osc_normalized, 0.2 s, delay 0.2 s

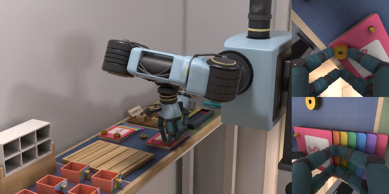R 380 -131 842, 1 54 -84, 1 -84 -54, 0, tips 19 -10 131, 19 1 127, -19 -2 126, -19 -14 130. L 341 -35 858, -5 -7 -100, 80 -60 0, 19, tips 19 18 130, 19 -17 131, -19 -6 127, -19 6 127. Base. Camera -336 1298 1455, 48 -83 -29, -87 -50 -1

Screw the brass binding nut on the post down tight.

[0.000, 0.000, 0.000, 0.000, 0.000, 0.000, 1.00, 0.000, 0.000, 0.000, 0.000, 0.000, 0.000, 0.000, 0.000, 0.000, 0.000, 0.000, 0.000, -0.007, 0.048, 0.001, 0.002, 0.000, -0.674, 0.93, 0.000, 0.000, 0.000, 0.000, 0.000, 0.000, 0.000, 0.000, 0.000, 0.000, 0.000, 0.000, 0.000, 0.000, 0.000]
